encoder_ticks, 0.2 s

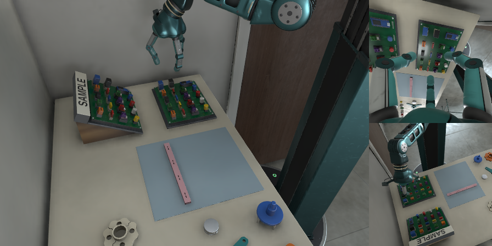R joints 24 -3 105 17 -66 153, 405 -109 919, 0 0 -100, -100 -3 0, 69, tips 0 -43 153, 36 21 153, -37 21 153. Torso joints 839. Base. Camera 309 686 1370, 5 -74 -67, -100 -6 0
2316,2010,3245,2247,1302,3786,69,0,-43,153,36,21,153,-37,21,153,839,0,0,2048

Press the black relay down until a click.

2313,2007,3241,2245,1310,3788,68,0,-43,153,36,21,153,-37,22,153,839,0,0,2048
